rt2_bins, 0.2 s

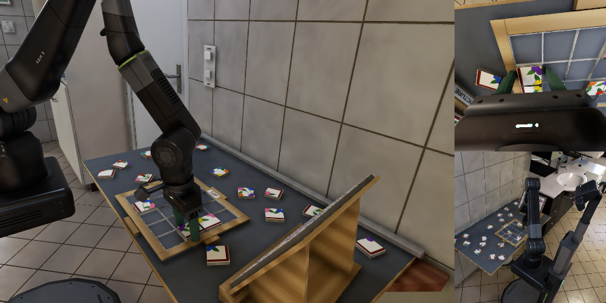R 379 -357 37, 14 0 -99, -2 100 0, 65. Base. Camera 98 -869 500, 56 72 -40, 80 -60 4

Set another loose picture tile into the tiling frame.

0 128 128 136 128 128 127 103 128 128 128
